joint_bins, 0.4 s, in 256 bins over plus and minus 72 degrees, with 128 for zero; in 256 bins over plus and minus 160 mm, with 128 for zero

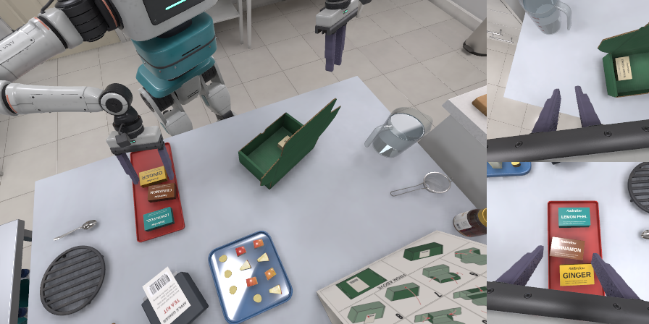R joints 101 79 -117 136 -122 79 97, 380 -366 857, 30 -22 -93, -58 -81 0, 98. L joints 121 52 -117 102 -84 74 48, 529 280 987, 28 1 -96, 1 -100 0, 30. Torso joints 334. Base. Camera 800 -339 1496, -36 29 -88, 68 73 -4

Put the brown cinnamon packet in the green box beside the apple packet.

128 128 128 128 128 128 128 205 128 128 128 128 128 128 128 60 128 128 128 128
